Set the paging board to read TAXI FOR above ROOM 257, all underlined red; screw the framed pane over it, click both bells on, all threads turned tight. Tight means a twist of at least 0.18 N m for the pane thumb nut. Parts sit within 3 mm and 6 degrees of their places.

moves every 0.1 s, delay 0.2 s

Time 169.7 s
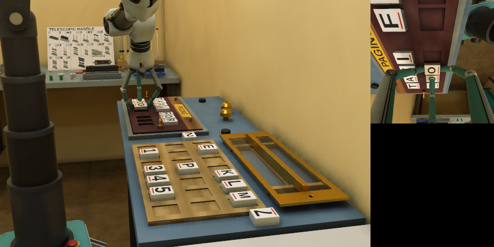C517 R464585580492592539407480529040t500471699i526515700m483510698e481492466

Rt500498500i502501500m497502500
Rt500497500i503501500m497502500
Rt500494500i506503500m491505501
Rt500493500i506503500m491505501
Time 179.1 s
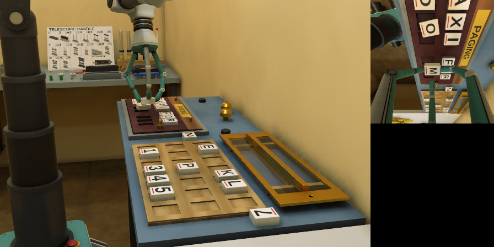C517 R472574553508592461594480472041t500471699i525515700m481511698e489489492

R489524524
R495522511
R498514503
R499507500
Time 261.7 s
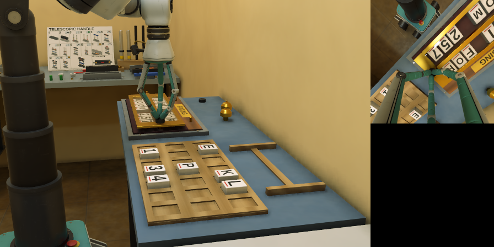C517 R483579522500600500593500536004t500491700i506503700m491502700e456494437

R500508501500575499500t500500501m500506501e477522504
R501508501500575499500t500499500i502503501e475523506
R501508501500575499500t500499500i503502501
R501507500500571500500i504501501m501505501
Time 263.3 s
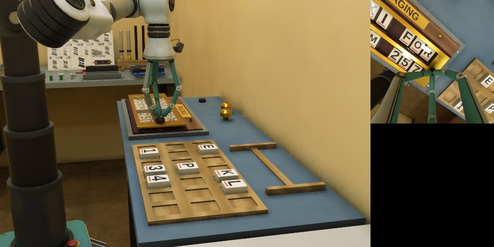C517 R484578522500600500538500407004t500492699i507504700m493504699e442509442

R499499500501425500500e524470486
R499499500501424500500
R499499500500423501500
R499499500500423500500
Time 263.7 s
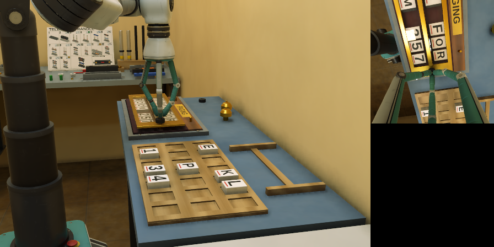C517 R484578522500600500593499463004t500492699i507504700m493504699e449502438

R499499501500423500500
R499499501500424500500
R499499501500424500500
R499499500499423501500
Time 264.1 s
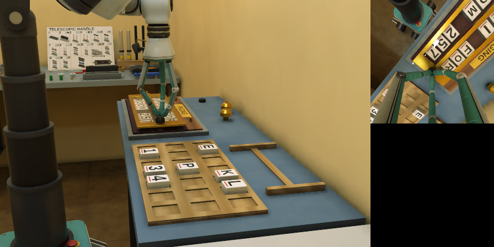C517 R484578522501600500587500549004t500492699i507504700m493504699e456494436

R498499500500423501500
R498499500500423500500e513481498
R499499500500424500500
R499499501500423500500
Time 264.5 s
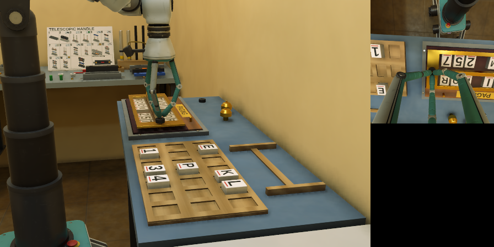C517 R484578522500600500517500599004t500492699i507504700m493504699e460489436

R499499501500423500500
R499499501500423500500
R498499500500424500500
R498499501500424500500
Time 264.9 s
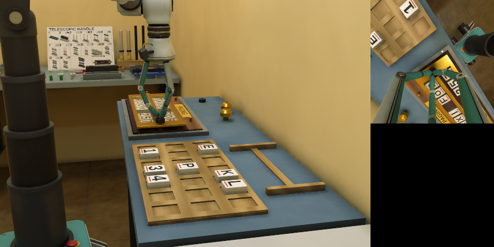C517 R484578522500600500434500575004t500492699i507504700m493504699e464484436

R499499500500423500500
R499498501500423500500
R499499501500423500500
R498499501500423500500e510485501
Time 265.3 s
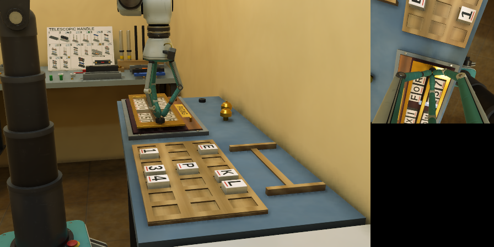C517 R484578522500600500400500496004t500492699i507504700m493504699e467480436

R499503500500437500500
R499508500500460500500
R499511500500495500500
R498508501500530500500
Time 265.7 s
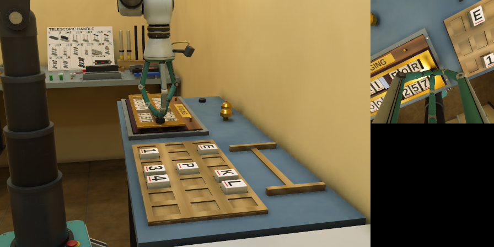C517 R484579522500600500435500424004t500492699i507504700m493504699e471476437

R498508501500555500500
R498507501500568500500t500499501
R498507500500573500500
R498507500500575500500i500500501
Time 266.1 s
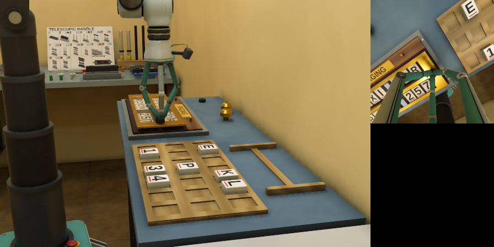C517 R484580522500600500415500448003t500493699i507504699m494504698e470477437

R498507500500575500500m498499502
R498507501500575501500t500497502i500500502
R498507501500575501500m497499502
R498508501500575500500i499502502m496500502
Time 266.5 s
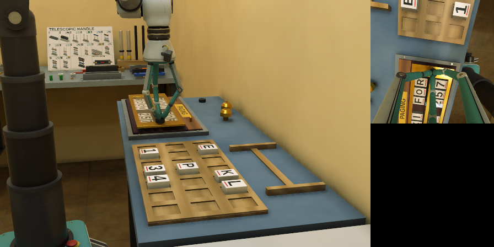C517 R484580522501600500404501529002t500493699i508503699m495504699e467482437

R498508501500574500500m495500501e488512498
R498508501500574500500t500497501i498504501m495500501
R498508501501575500500m495501502
R498508501501575500500i497505501m495501502
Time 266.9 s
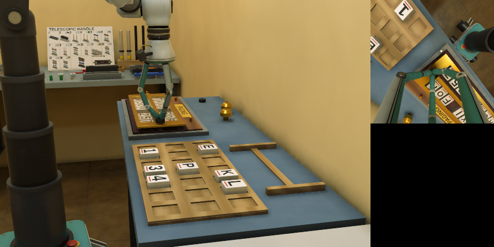C517 R484580522501600500458501591003t500492700i509501699m494503699e463486436

R499508501501575500500i497506501m495502502
R499508501500575500500m495503502
R499508501500575500500i498507502m495504502
R499508502500575500500t500499501
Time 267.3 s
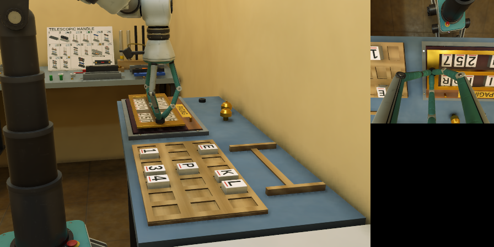C517 R484580522500600500541500591003t500491699i507501699m493502699e459490436

R499508501501575500500t500500501i499508501m496505502e482517501
R499508501501575500500
R500508501500574500500i500508502m497506502
R500508501500574500500i502505502
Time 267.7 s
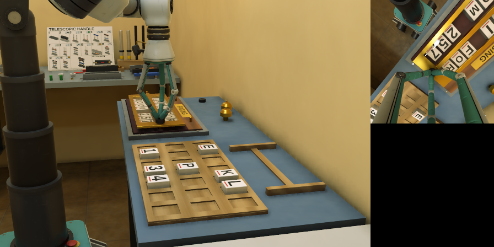C517 R484580522500600500596500530003t500491699i505504699m492502699e454496437

R500508501500575500500m498506502
R500508501500575499500i504504502m498506502
R500508500500575499500t500498502i505504502m499506502e470527511
R500508500499575500500i506503502e468528514
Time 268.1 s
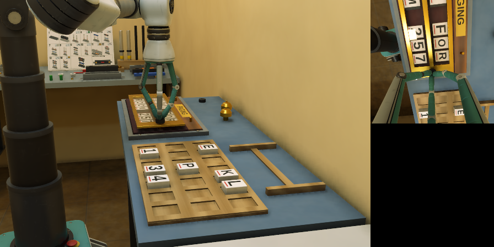C517 R483580522500600500586500448003t500492699i504506699m491503699e448503439

R500504499499563500500m500505502e473523513
R500498499499540500500i507501502
R500495499t500495501i507500502m500504502
Rm499502502
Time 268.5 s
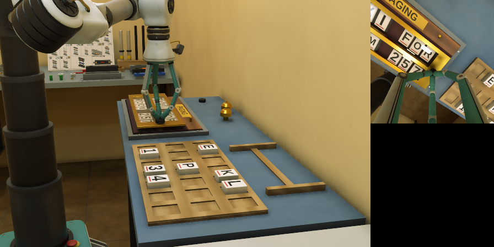C517 R483580523500600500524500403004t500494700i505507700m492506700e439512444

Rt500499500i500498500m500498500
Rt500502499i497497498m501496498
Ri496497498m501496498
Rm501498499
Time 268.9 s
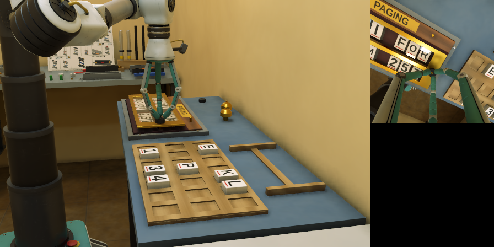C517 R484579522500600500515500401010t500489701i511506701m491507701e437514445

R499499500500497500500
R499498501500477500500
R499498501500455500500
R499498501500437500500
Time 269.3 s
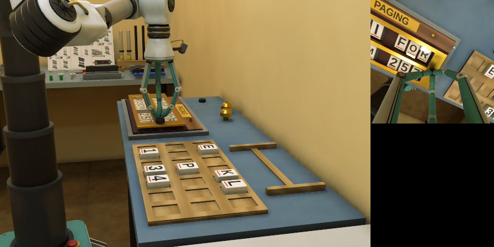C517 R484579522500600500517500401004t500491700i507504699m493504700e437514445

R499499500500431500500
R499499500500429500500
R499499500500428501500
R498499500500428501500e523472488
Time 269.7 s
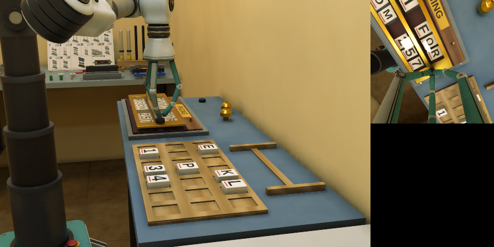C517 R484578522501600499576499435004t500491700i507504699m493504700e444507441

R499499500500428501500
R498499500500428500500
R499499501500428500500
R498499501500428501500
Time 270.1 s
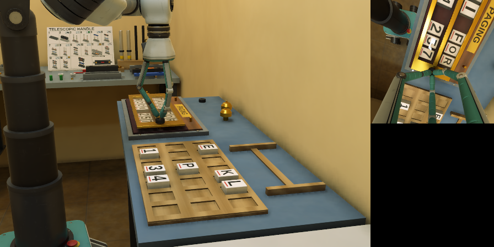C517 R484578522500600499599500513004t500491700i507504699m493504700e452499438

R499499501500428501500
R499499500500428501500
R499499500500428500500
R498499501500428500500
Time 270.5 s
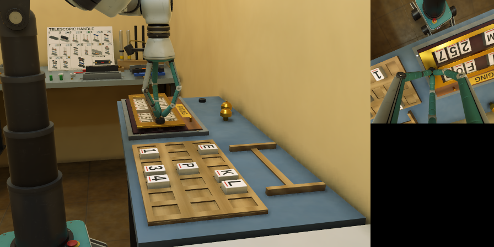C517 R484578522500600500556500583004t500491700i507504699m493504700e457493436

R499499501500428500500
R499499500500428500500
R499499500500428500500
R499499500500427500500
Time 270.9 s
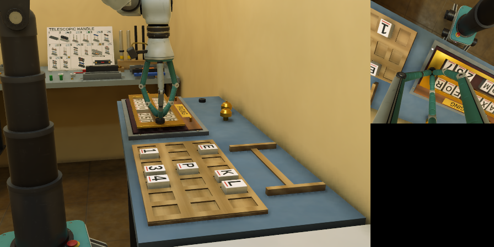C517 R484578522500600500476500597004t500491700i507504699m493504700e461488436

R499499501500427500500
R499499501500428500500e511484499
R499499501500428500500
R499499501500428500500
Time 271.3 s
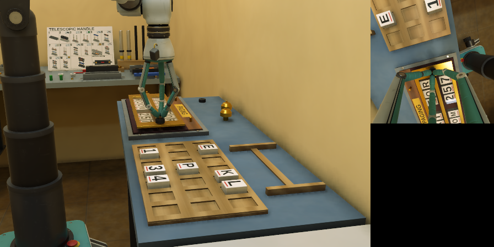C517 R484579522500600500412500547004t500491700i507504699m493504700e465484436

R499499501500428500500
R499499500500428500500
R499500500499432500500
R498505500500451500500
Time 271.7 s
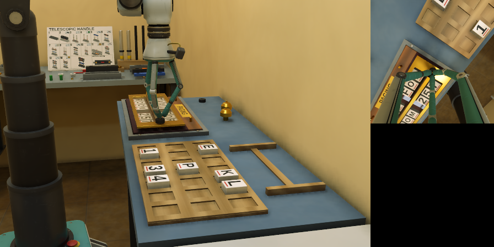C517 R484579522500600500406500466004t500491700i507504699m493504700e468479437

R498511501500477500500
R499510501500514500500
R498508500500544500500
R498508500500563500500
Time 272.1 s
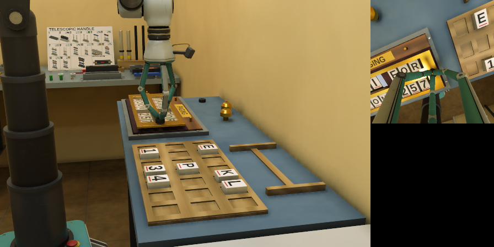C517 R484580522500600500434500425004t500492699i507504699m493505699e470478437

R498508500500571500500m499498501
R498508500500574500500i499500501
R498508500500575501500m498497501e490511498
R498508500500575501500t500498501i498501501m497497501
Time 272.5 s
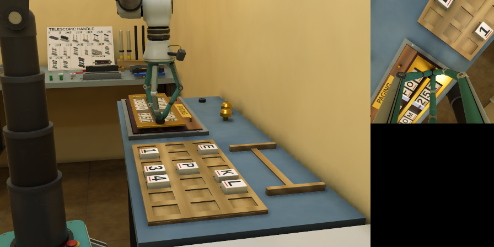C517 R484580522501600500402501483003t500493699i508504699m495506699e468480437

R498508500500575501500
R498508501500575501500m496498501
R498508501500575500500i497503502m496499502
R498508501500574500500i498503502m496499502
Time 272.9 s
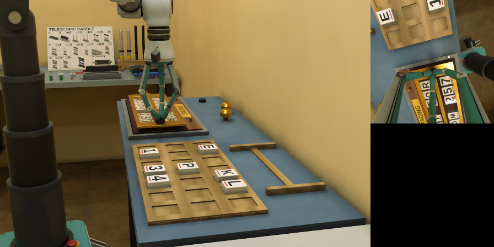C517 R484580522501600500422501563002t500492699i508503699m495504699e465484436

R498508501500574500500m496500502
R498508501501575500500t500499501i498505502m495501502
R498508501501575500500
R498508501501575500500i498506502m495503502
